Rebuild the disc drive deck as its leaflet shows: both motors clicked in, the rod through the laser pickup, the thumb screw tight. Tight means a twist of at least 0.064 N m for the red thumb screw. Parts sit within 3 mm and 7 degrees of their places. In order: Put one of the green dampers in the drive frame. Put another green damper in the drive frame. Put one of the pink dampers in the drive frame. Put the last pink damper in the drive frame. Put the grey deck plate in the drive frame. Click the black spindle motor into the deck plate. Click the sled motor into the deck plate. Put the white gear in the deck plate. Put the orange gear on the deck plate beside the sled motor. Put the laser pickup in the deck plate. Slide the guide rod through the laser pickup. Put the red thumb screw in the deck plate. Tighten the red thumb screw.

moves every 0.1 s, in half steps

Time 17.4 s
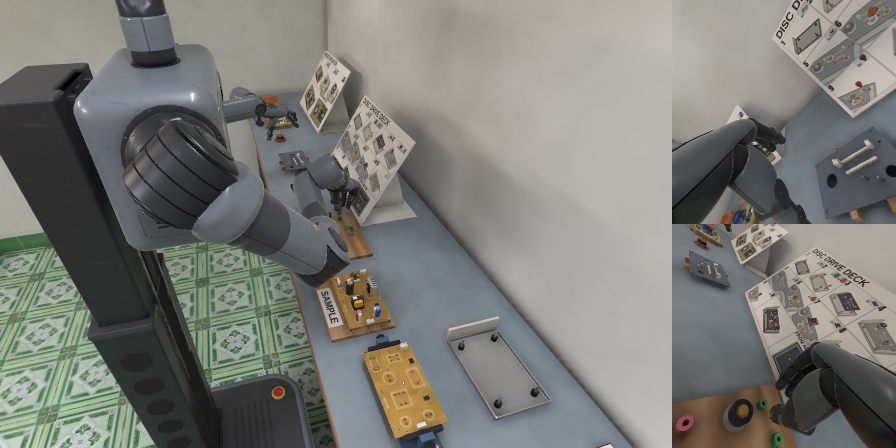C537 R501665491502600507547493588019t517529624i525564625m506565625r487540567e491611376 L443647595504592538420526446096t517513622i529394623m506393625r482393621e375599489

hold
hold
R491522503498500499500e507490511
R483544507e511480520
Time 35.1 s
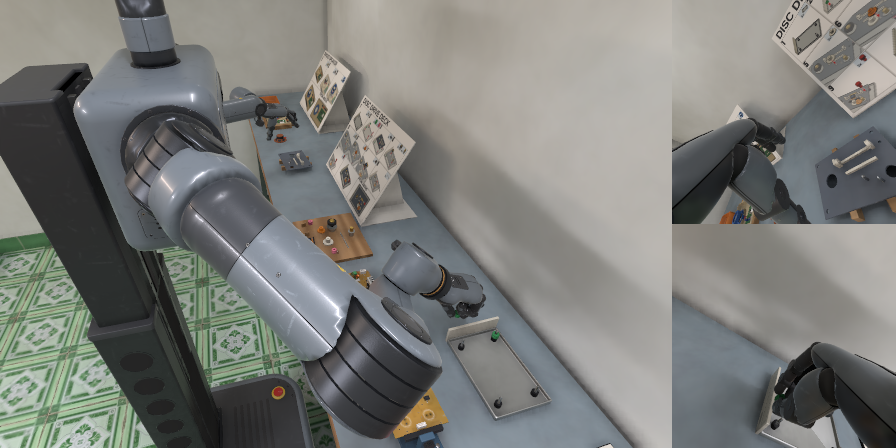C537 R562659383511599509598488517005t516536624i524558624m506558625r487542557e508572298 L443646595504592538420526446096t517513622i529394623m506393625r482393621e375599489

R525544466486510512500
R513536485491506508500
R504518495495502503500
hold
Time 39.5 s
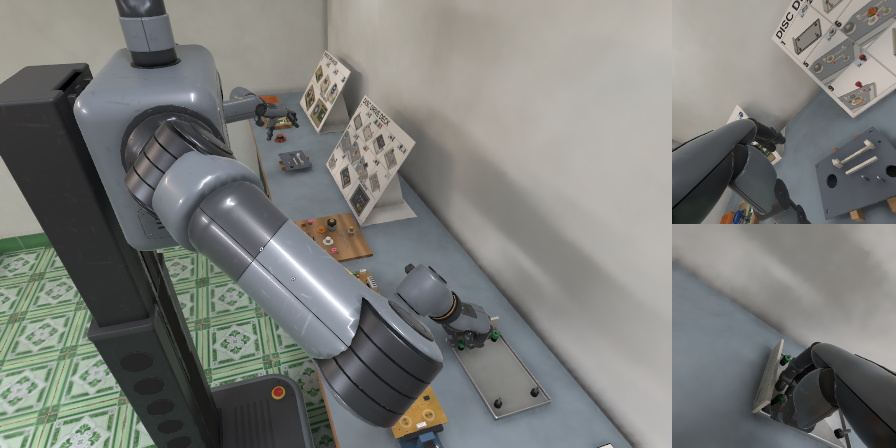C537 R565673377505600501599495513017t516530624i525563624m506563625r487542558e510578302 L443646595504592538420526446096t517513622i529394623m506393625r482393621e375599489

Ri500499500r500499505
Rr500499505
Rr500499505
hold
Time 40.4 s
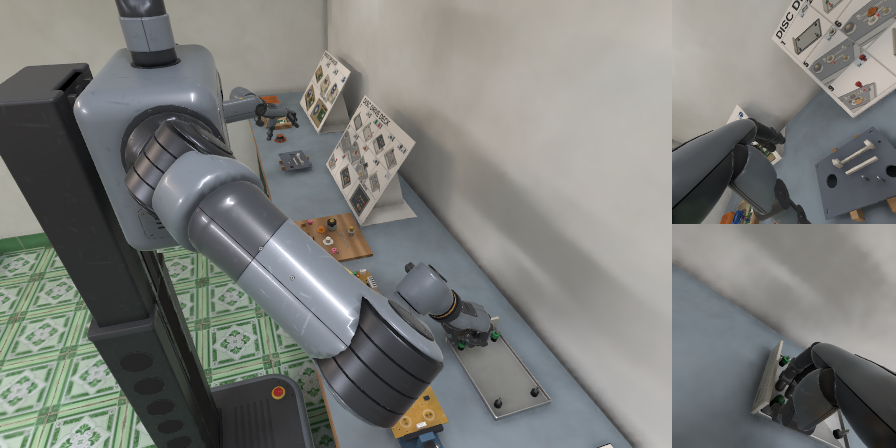C537 R565672378505600501599495513015t517531623i525562624m506562624r487541566e510578302 L443646595504592538420526446096t517513622i529394623m506393625r482393621e375599489

R500472500
R496464501501500498500t500498500i500502500m500502500
R487448509507494492500
R474438524513486485500m500502500e483476472
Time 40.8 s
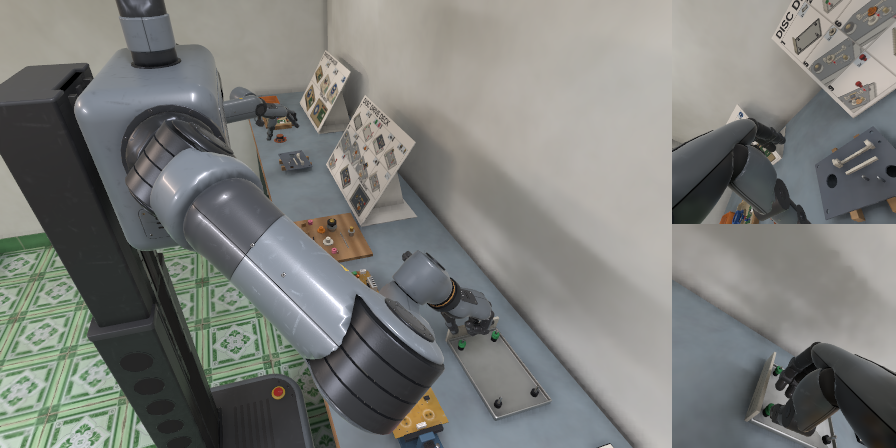C537 R564662379510599504598490516018t517529623i525564624m506564624r487541566e508574299 L444647596504592538420526446096t517513622i529394623m506393625r482393621e375599489

R451448544516480480500e482492478
R432466565518478476500e484520491
R423484577515478477500e490538505
R421496583512476481500e499546518
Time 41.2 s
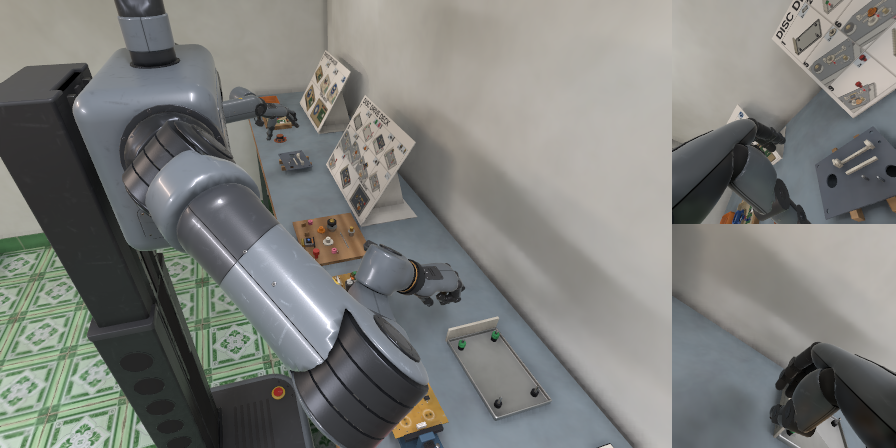C537 R550656393524596518592472529019t517529623i525564624m506565624r487541566e505576297 L443646595504592538420526446096t517513622i529394623m506393625r482393621e376599489

R422502585506476487500e506546529
R423504583498478493500e513544539
R423502583495478496500e517542547
R423500583495478496500e517540553
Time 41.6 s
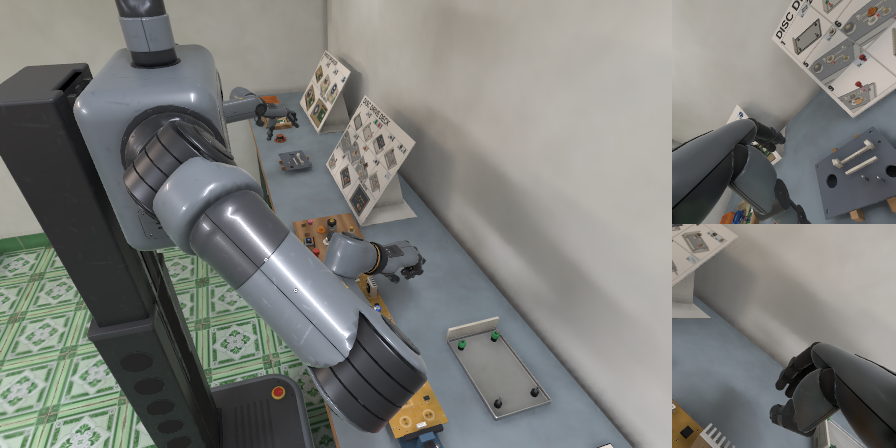C537 R533656412526594521584467544019t517529623i525564624m506565624r487541566e508586305 L443647595504592538420526446096t517513622i529394623m506393625r482393621e376599489

R423500583497478497500e516540557
R423500582497478497500e515538563
R425502582494478498500e513536569
R425500582492478500500e513532575
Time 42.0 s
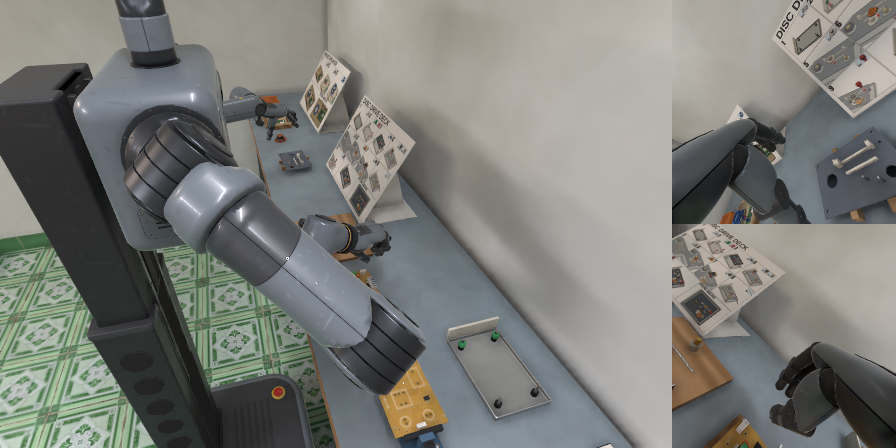C537 R517656430524595522575468558019t517529623i525564624m506565624r487541566e511594318 L443646595504592538420526446096t517513622i529394623m506393625r482393621e375599489

R425502584488476507500e515526584
R427504585481476513500e515518590
R435516579478478516500e510512591
R443528566480480519500e505508583
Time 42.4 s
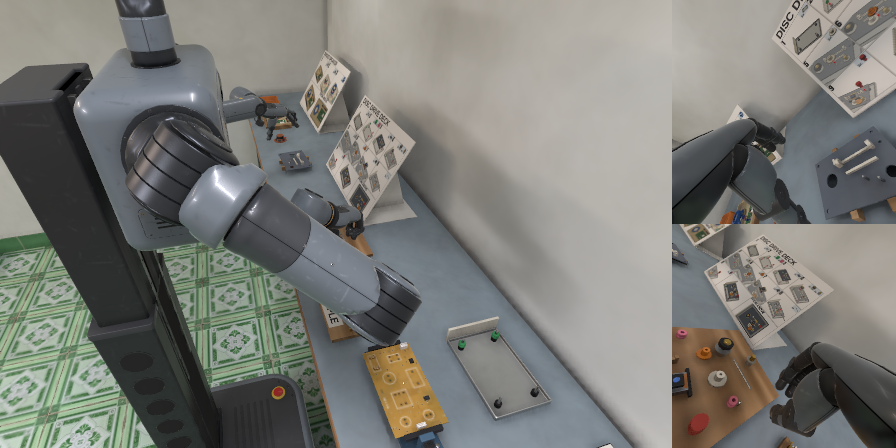C537 R502659447512599512566483573019t517529623i525564624m506565624r487541566e514599337 L443646596504592538420526446096t517513622i529394623m506393625r482393621e375599489

R462538545484484518500e499506558
R480540525490488514500e498504535
R493528508494494507500
hold
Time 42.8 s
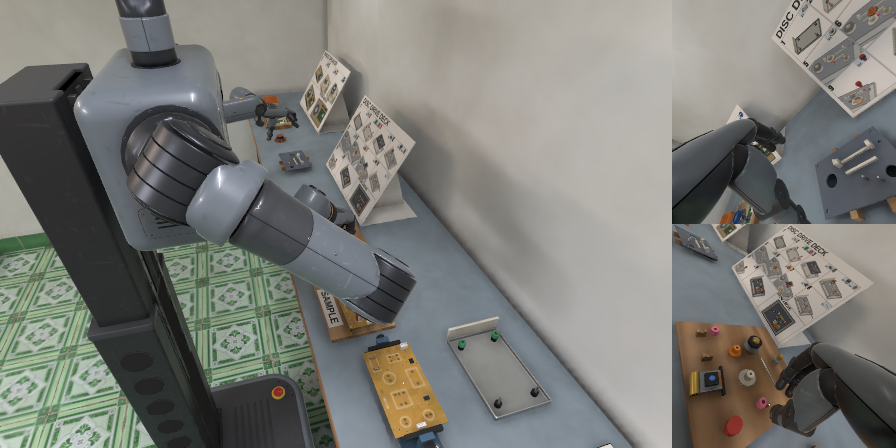C537 R497665452504600505561494579019t517529623i525564624m506565624r487541566e514600347 L443647595504592538420526446096t517513622i529394623m506393625r482393621e375599489

hold
hold
R491522510
R483542516
R486542512501500502500
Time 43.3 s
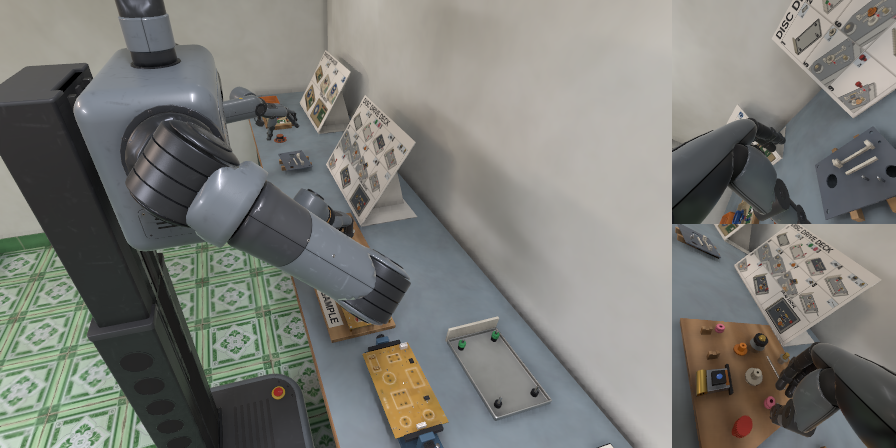C537 R495670453504600505561494579019t517529623i525564624m506565624r487541566e511603349 L443646595504592538420526446096t517513622i529394623m506393625r482393621e375599489

R496532505
R500518500
hold
Rt500502500i500498500m500497500
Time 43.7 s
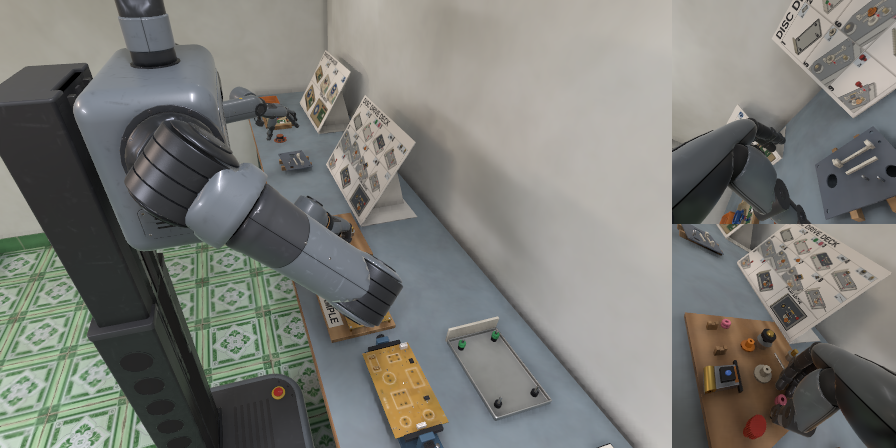C537 R495674454503600505561494579019t517529623i525564624m506565624r487541566e510604349 L443646595504592538420526446096t517513622i529394623m506393625r482393621e375599489

Rt500504500i500496500m500495500
Rm500495500
Rt500504500i500496500m500495500
Rt500504500i500496500m500495500
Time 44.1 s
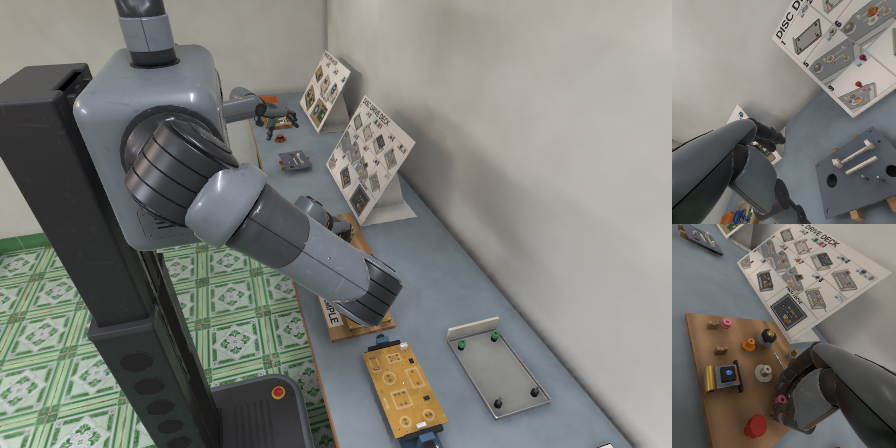C537 R494674454502600505561494579012t516532623i525560624m506559625r487541566e510604349 L443646595504592538420526446096t517513622i529394623m506393625r482393621e375599489

Rt500504500i500496500m500499500
Rt501500500i500496500m500500499
Ri500496500
Rt501502499i500500499m500498499
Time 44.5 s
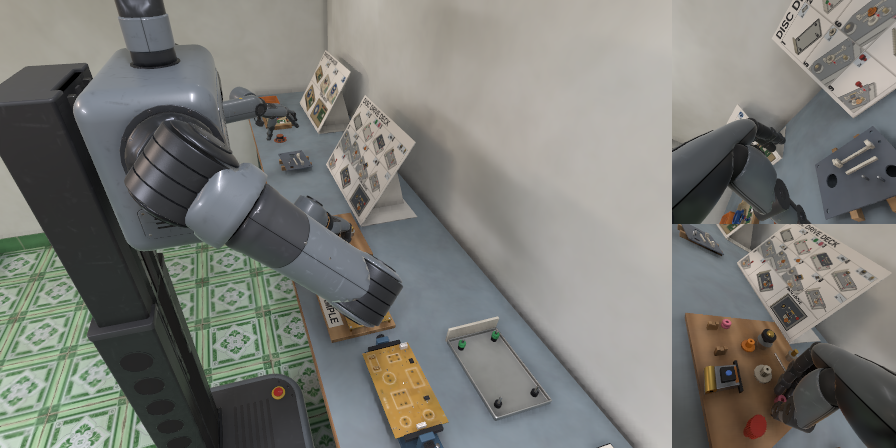C537 R494674454503600505561494579009t517532624i524556625m506559625r487541566e510604349 L443646595504592538420526446096t517513622i529394623m506393625r482393621e375599489

Rt501507498i500499499m500496499
Rt501511498i500498499m500495499r500500497
Rt501512497i500496499m500494498
R501500498i500495498r500500497
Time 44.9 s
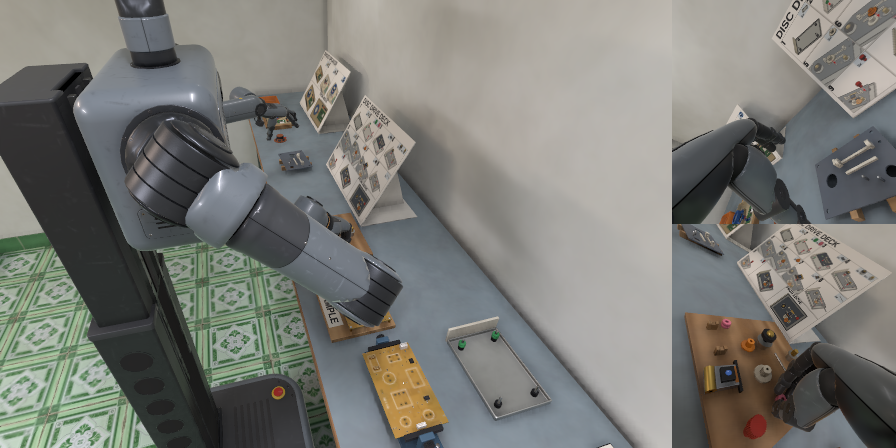C537 R494674454503600505561494579006t517535623i524557624m506558625r487541564e510604349 L443646595504592538420526446096t517513622i529394623m506393625r482393621e375599489

R501488498r500500497
R501472498e513486500
R501462498r500500497
R500462500
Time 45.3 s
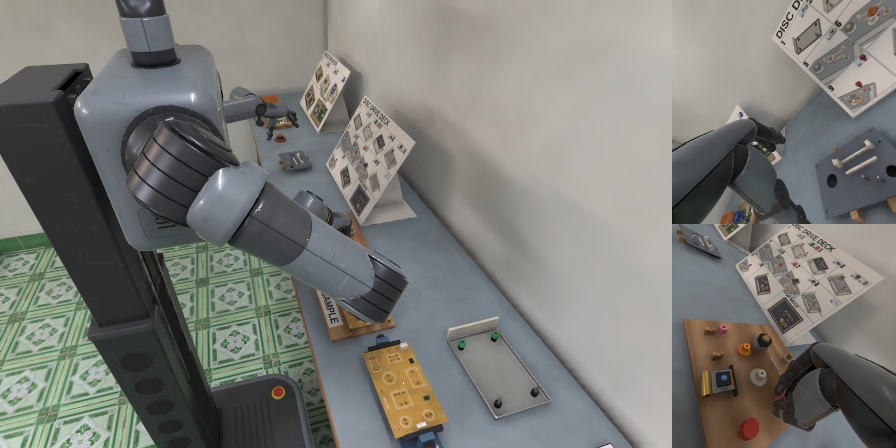C537 R495669454503600506562494579005t517535623i524556624m506558625r487541561e512602349 L443646595504592538420526446096t517513622i529394623m506393625r482393621e375599489

R500478500r500500497
R499492502
hold
Rr500501498
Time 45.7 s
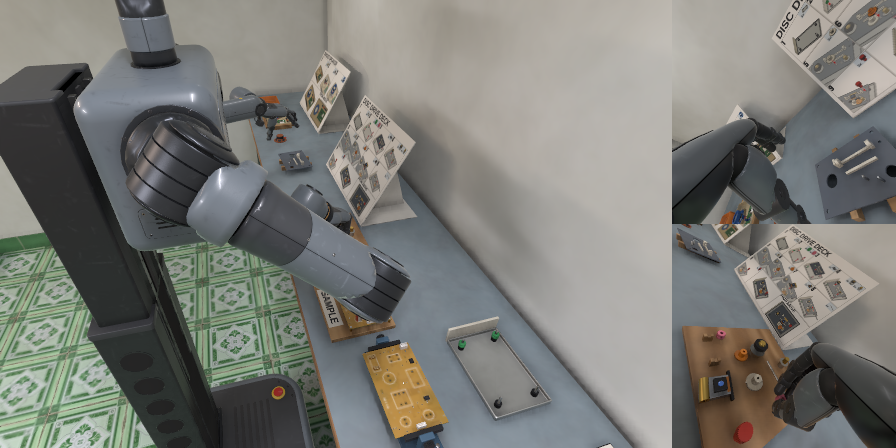C537 R495666454503600505562494579005t517535623i524556624m506558625r487541558e512602349 L443646595504592538420526446096t517513622i529394623m506393625r482393621e375599489

R501494496501500498500
R510470486504504493500
R523448473508510488500
R542452452511514484500e514480448
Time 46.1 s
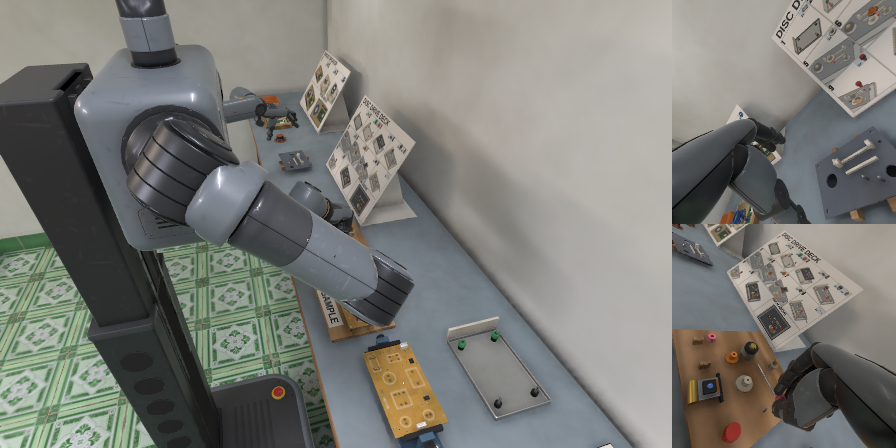C537 R497660451508599508564489576005t517535623i524556624m506558625r487542557e513601345 L443647596504592538420526446096t517513622i529394623m506393625r482393621e375599489

R560466432511514483500e512476426
R571484423513516483500e503478413
R574496420513516483500e493480412
R574502420513516485500e488478415
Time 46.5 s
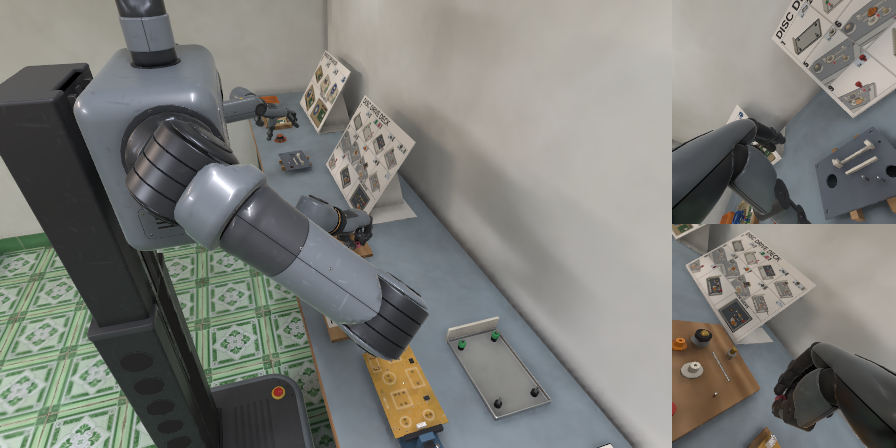C537 R512656436521596516570474567005t517535623i524556624m506558625r487542557e514596328 L444646595504592538420526446096t517513622i529394623m506393625r482393621e376599489

R574502420512516489500e487474419
R575502422508516494500e487468425
R577500423504516499500e488460434
R577500423504516501500e487458438
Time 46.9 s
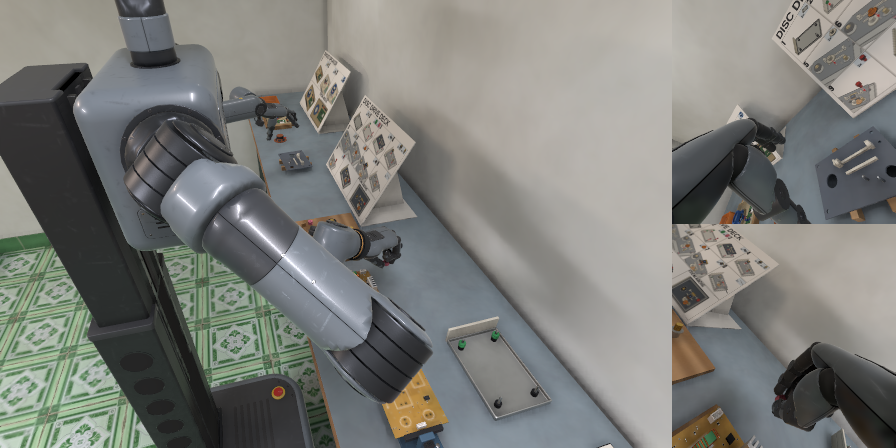C537 R528656419528594519575466556005t517535623i524556624m506558625r487542557e511589312 L443646595504592538420526446096t517513622i529394623m506393625r482393621e376599489

R577500423504516501500t500508497i500496499m500494497r500501500e486458442
R575500422503514503500e484460449
R575498424503514503500e483460453
R575500422504516501500e482464461
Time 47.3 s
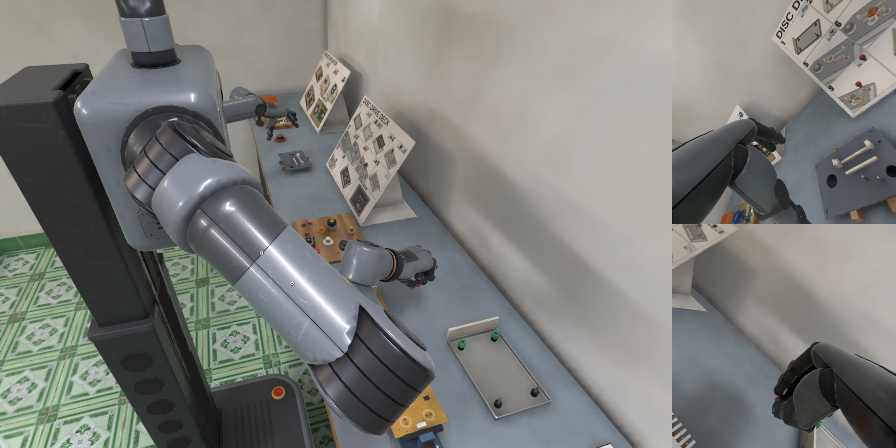C537 R545656403528594519582466547005t516535623i524556624m506558624r486543556e508580301 L443646595504592538420526446096t517513622i529394623m506393625r482393621e375599489

R577500423506516502500e483466466
R575500422505516504500t500508498i500497499m500495498
R577498423503516503500t500506499i500498500m500496499
R577498423501516502500
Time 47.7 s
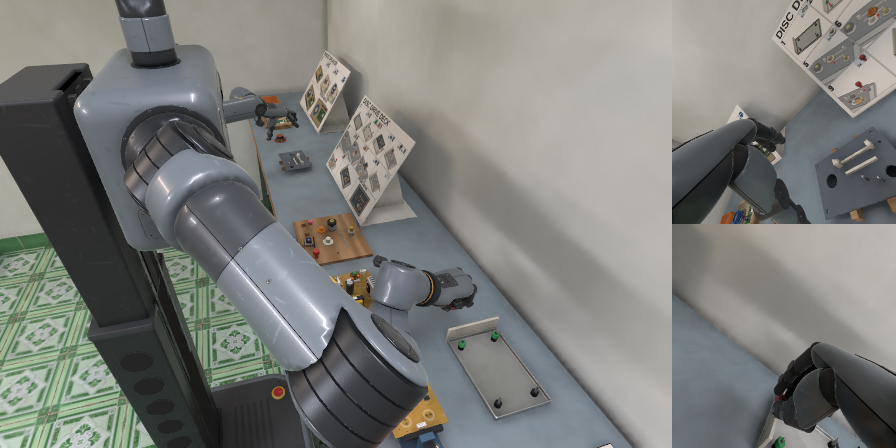C537 R561656386528594518587467535006t516534623i524556624m506558625r486543556e504573294 L443646595504592538420526446096t517513622i529394623m506393625r482393621e375599489

R577498425500516506500i500498499m500496498e494472486
R577498425497516511500t501507498i500497499e506464495
R577498425494514515500
R579502425493516517500
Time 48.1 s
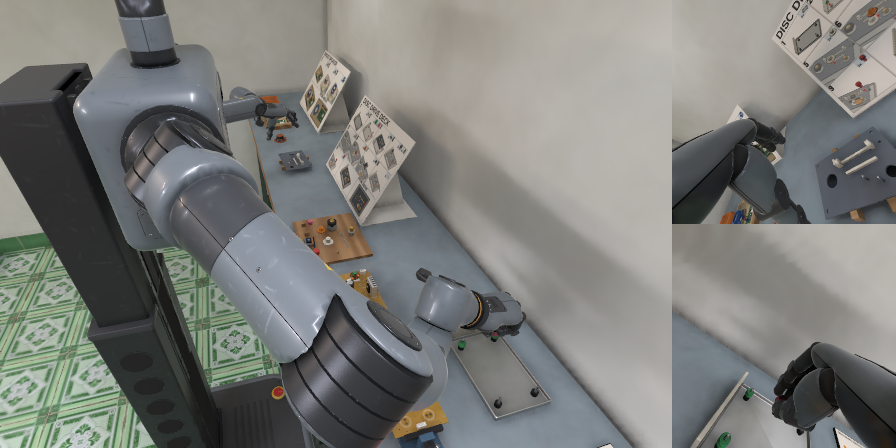C537 R578656369523596513593474526006t516534623i524556624m506558625r486543556e504567292 L443646595504592538420526446096t517513622i529394623m506393625r482393621e375599489

R576508427492516519500t501508498m500495498
R569520435490514518500t501509497i500496498
R558534446489514517500
R538544465490512514500e530502534
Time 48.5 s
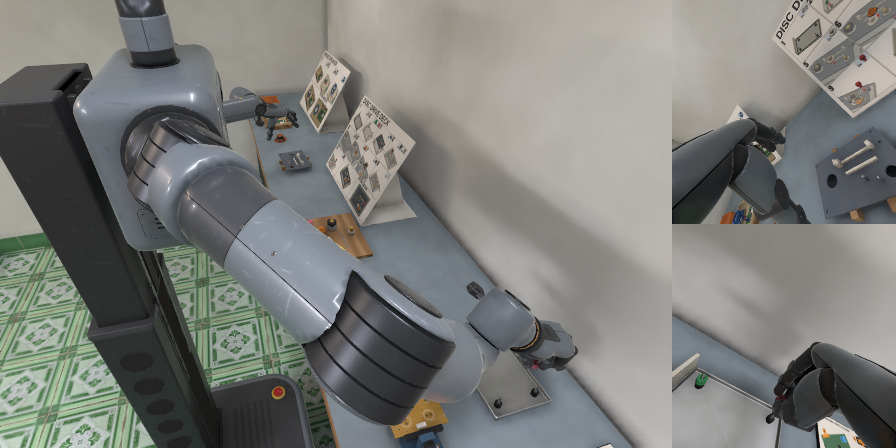C537 R592661355510599505598489516005t516535623i524556624m506558625r486543556e509564297 L443646595504592538420526446096t517513622i529394623m506393625r482393621e376599489

R520542483493508510500m500494498
R508526494
R501508498498502501500
hold
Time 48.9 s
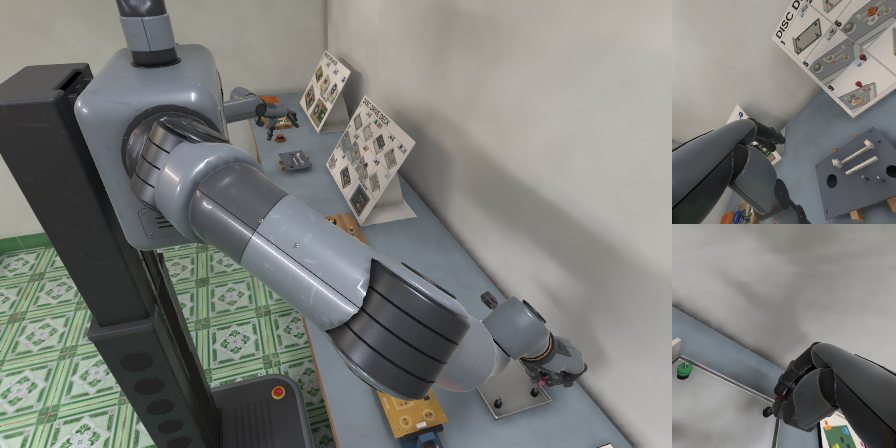C537 R595666353505600502599494513005t516535623i524556624m506558625r486543556e513566301 L444647595504592538420526446096t517513622i529394623m506393625r482393621e376599489

hold
hold
hold
R500502500
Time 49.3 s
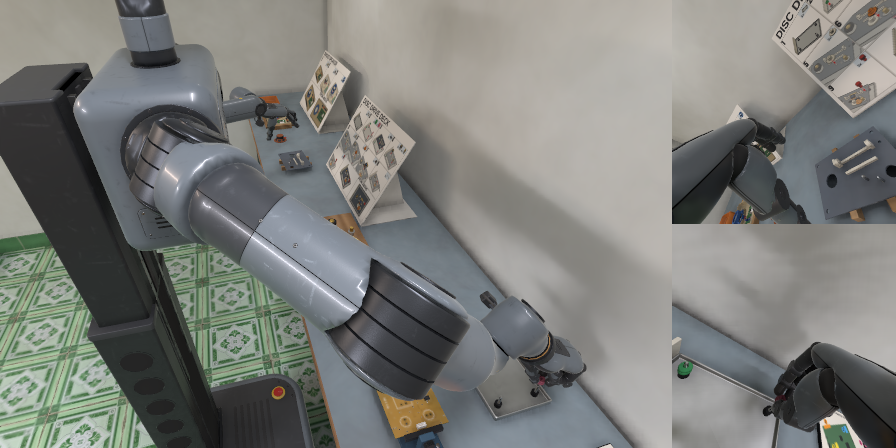C537 R595666353505600501599494513005t516535623i524556624m506558625r486543556e513566301 L443646595504592538420526446096t517513622i529394623m506393625r482393621e376599489

R501502498
hold
R500500500
hold
hold
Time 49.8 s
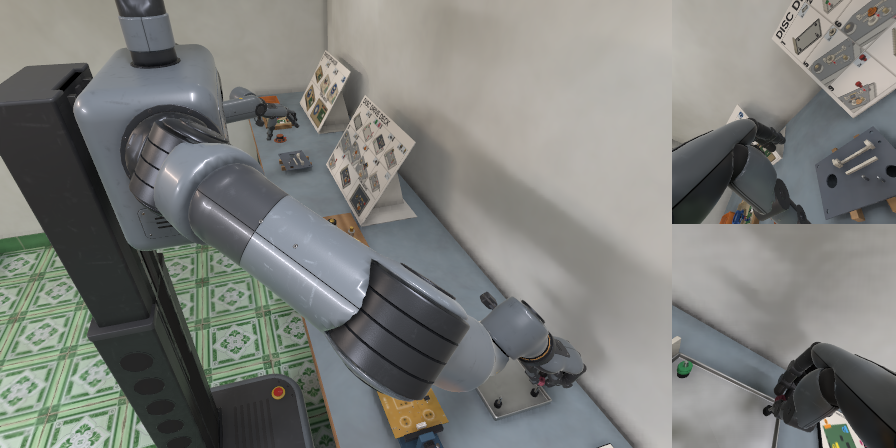C537 R595667352505600501599494513005t516535623i524556624m506558625r486543556e513566301 L443646595504592538420526446096t517513622i529394623m506393625r482393621e376599489

R498500499498500499500
R497502497496502499500
hold
R498504499
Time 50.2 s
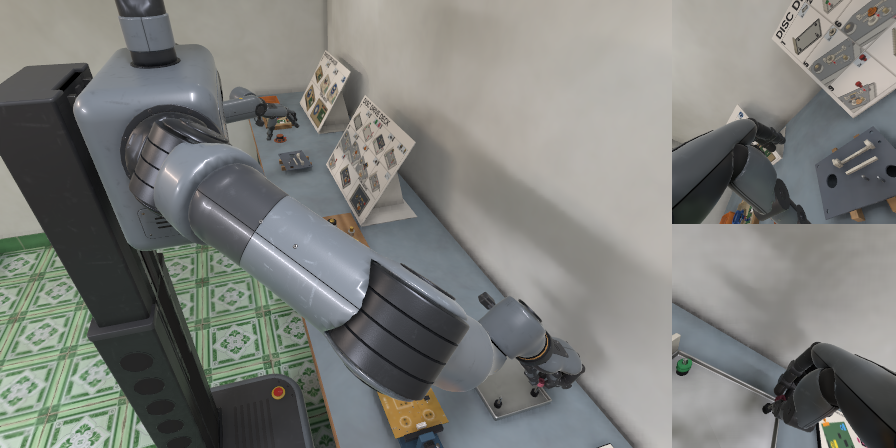C537 R594667352506600500599494512005t516535623i524556624m506558625r486543556e513566301 L443646595504592538420526446096t517513622i529394623m506393625r482393621e376599489

R500506500
R500510500
R500508500
R500508500
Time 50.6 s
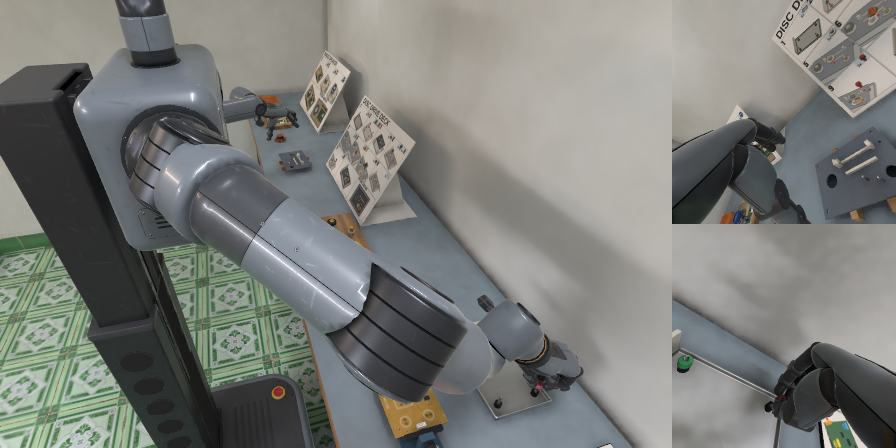C537 R594669352506600500599494512005t516535623i524556624m506558625r486543556e513567302 L443646595504592538420526446096t517513622i529394623m506393625r482393621e376599489

R500506500
R500506500
R500506500
hold
